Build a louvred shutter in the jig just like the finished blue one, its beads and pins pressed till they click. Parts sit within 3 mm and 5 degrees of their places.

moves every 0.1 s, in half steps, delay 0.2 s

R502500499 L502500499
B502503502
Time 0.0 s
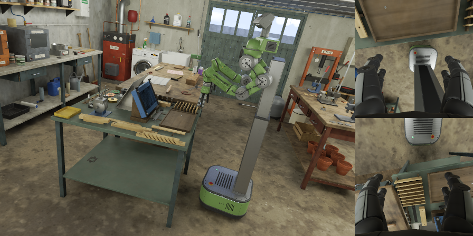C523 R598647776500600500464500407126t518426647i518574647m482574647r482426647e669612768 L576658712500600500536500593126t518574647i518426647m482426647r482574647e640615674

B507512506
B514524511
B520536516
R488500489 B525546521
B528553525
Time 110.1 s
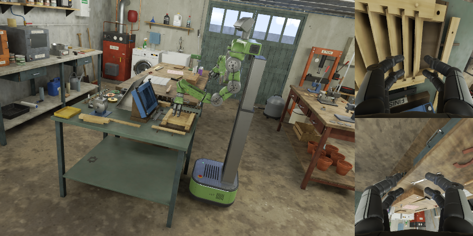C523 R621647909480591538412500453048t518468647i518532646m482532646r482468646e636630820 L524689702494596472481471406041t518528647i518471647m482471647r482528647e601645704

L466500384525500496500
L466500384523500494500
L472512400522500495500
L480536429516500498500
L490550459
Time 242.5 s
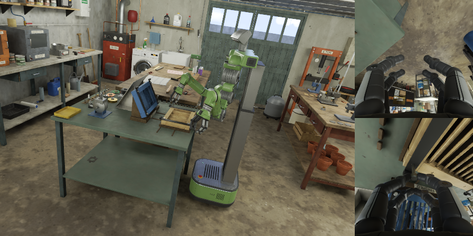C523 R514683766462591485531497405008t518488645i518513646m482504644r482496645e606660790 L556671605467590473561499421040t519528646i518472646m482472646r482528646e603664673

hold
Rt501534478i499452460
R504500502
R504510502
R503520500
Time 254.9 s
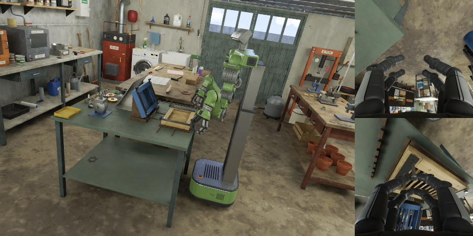C523 R562679754462591483539499408008t518488645i518512646m482505645r482496645e640666798 L556671605467590473561499421040t519528646i518472646m482472646r482528646e603664674

hold
hold
R501506504
R499512506499498498500
R499512506
R501510504
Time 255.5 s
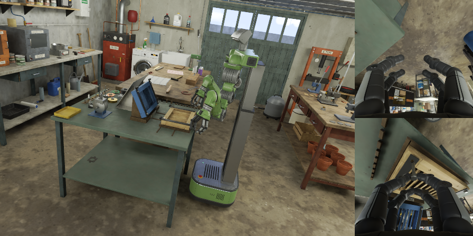C523 R562680755462591483539499408008t518488645i518512646m482505645r482496645e641666799 L556671605467590473561499421040t519528646i518472646m482472646r482528646e603664674

R502510503
R501508502
R500508503
R501510502
R502508503
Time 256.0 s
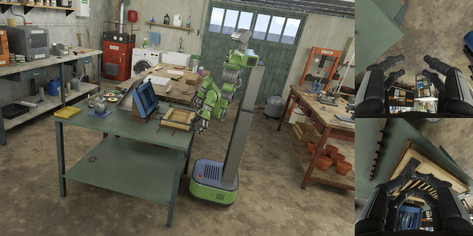C523 R562683755463591482540498408008t518488645i518512646m482505645r482496645e642667799 L556671605467590473561499421040t519528646i518472646m482472646r482528646e603664674

hold
hold
hold
R501510502
R501520502
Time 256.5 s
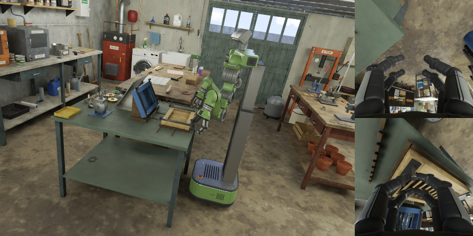C523 R562684755463591482540498408008t518488645i518512646m482505645r482496645e642667799 L556671605467590473561499421040t519528646i518472646m482472646r482528646e603664674

R501524502
R503524500t500534478
R501524502
R502524503
R502522503
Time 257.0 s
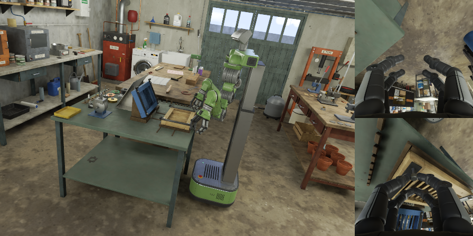C523 R562688755463591482540498408008t518489645i518513646m482505645r482496645e643668800 L556671605467590473561499421040t519528646i518472646m482472646r482528646e603664674

hold
hold
hold
Rt500527485i500460474m500463473r500537472
Rt500510496i500484494m500486493r500515493
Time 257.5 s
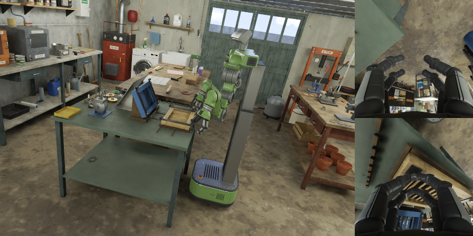C523 R562690755463591482540498408010t518487646i518513646m482506646r482496646e644669801 L556670605467590473561499421040t519528646i518472646m482472646r482528646e603664674

R501504502t500499500i500500501m500500501r500500501
Rt500499500i500501500m500501500r500499500
R500500503t500499499i500501499m500501499r500499499
R500494503t500499500i500501500m500501499r500499499
R501482502t500496500i500504500m500505500r500495500
R503472500t500495500i500504500m500508500r500490500
R508474488t500496501m500508501r500490501
R513482477t500500501i500501500
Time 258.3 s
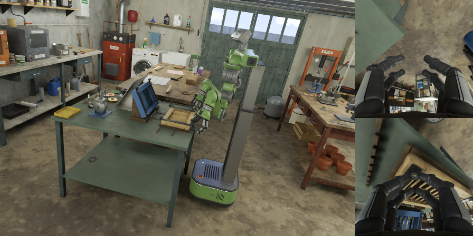C523 R562688755463591482540498408018t518483646i518517646m482510646r482491646e643668800 L556671605467590473561499421040t519528646i518472646m482472646r482528646e603664674

R513498477i500499501m500503501
R508512488i500499500r500498500
R505520496m500501500
R504528499499500498500
R503530500t501500501
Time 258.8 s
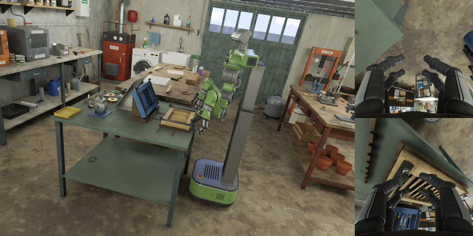C523 R564686751462591482540499408020t518482646i518518647m482517647r482483647e642668800 L556670605467590473561499421040t519528646i518472646m482472646r482528646e603664674

R500528500
Rt502500501
R503518500
R502506499
R502496499
